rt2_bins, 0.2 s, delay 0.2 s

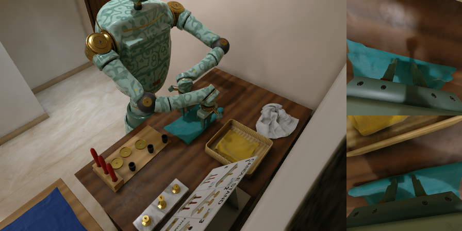R 488 24 31, -1 2 -100, -3 -100 -2, 38. L 352 21 32, 6 0 -100, 1 100 0, 38. Base. Camera 897 -651 897, -48 50 -72, 74 67 -2

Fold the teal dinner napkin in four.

0 128 128 122 128 128 128 167 127 128 122 128 128 128 167 128 128 128
